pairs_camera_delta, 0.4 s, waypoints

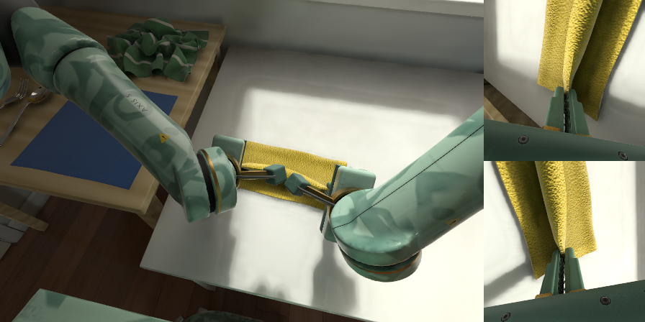R 173 57 451, 16 -9 98, 20 -97 -12, 4. L -14 7 479, 15 -9 98, -21 97 12, 4. Base. Head 12 57. Camera 449, 0 -54 -84

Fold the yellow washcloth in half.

R: position x=+1 y=+7 z=+4 rotation rx=+0.0 ry=+0.3 rz=+0.2 grip=-4 | L: position x=-1 y=+8 z=+5 rotation rx=+0.5 ry=-0.1 rz=+0.0 grip=-4 | base forward=+0 left=+0 turn_left=+0.0
